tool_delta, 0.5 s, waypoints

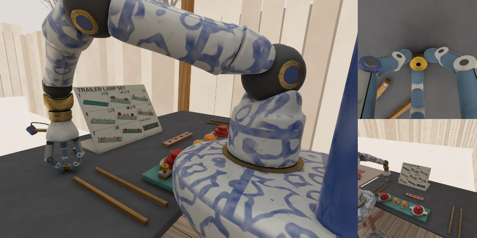R -349 298 556, -1 100 0, 45 0 89, 21, tips 0 -17 147, 17 10 147, -16 10 147. Base. Camera 319, 1 23 97, 100 -3 0

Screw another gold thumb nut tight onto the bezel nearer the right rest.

R500500500500500500483t500510496i489494495m511493494
